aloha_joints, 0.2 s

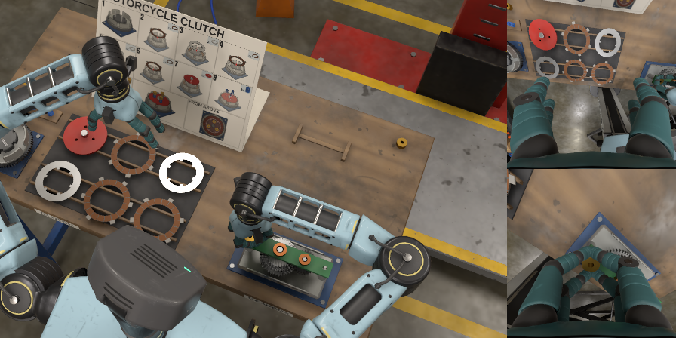R joints 90 39 -89 123 -90 90 -41, 360 -84 94, 0 0 -100, 58 -81 0, 0, tips 19 -5 130, 19 3 130, -19 6 131, -19 -5 131. L joints 127 47 -98 99 -62 105 -36, 432 200 308, 0 0 -100, 0 -100 0, 112, tips 19 66 131, 19 -66 131, -19 -66 131, -19 66 131. Torso joints 686. Base. Camera -135 -223 1466, 43 12 -90, 29 -96 1
[2.222, 0.826, -1.710, 1.726, -1.080, 1.833, -0.635, 1.00, 0.019, 0.066, 0.131, 0.019, -0.066, 0.131, -0.019, -0.066, 0.131, -0.019, 0.066, 0.131, 1.563, 0.675, -1.559, 2.155, -1.574, 1.579, -0.714, 0.00, 0.019, -0.005, 0.130, 0.019, 0.003, 0.130, -0.019, 0.006, 0.131, -0.019, -0.005, 0.131, 0.686, 0.000, 0.000, 0.000]

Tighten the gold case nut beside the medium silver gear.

[2.222, 0.826, -1.711, 1.725, -1.080, 1.833, -0.636, 1.00, 0.019, 0.066, 0.131, 0.019, -0.066, 0.131, -0.019, -0.066, 0.131, -0.019, 0.066, 0.131, 1.554, 0.670, -1.552, 2.152, -1.578, 1.585, -0.102, 0.00, 0.019, 0.002, 0.127, 0.019, -0.008, 0.124, -0.019, -0.007, 0.125, -0.019, 0.009, 0.124, 0.686, 0.000, 0.000, 0.000]
